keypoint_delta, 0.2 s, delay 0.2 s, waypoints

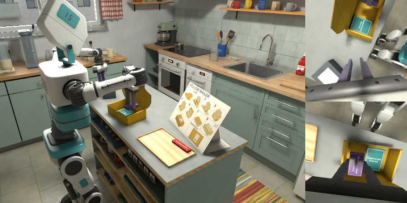R -151 702 1419, 0 100 0, -66 0 75, 53. L -378 646 1643, 12 98 -13, -38 -8 -92, 30. Base. Camera 808, 0 43 90, 100 0 0

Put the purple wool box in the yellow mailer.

R502527502492500507506500493 L500500500500500501499500501 B500500500
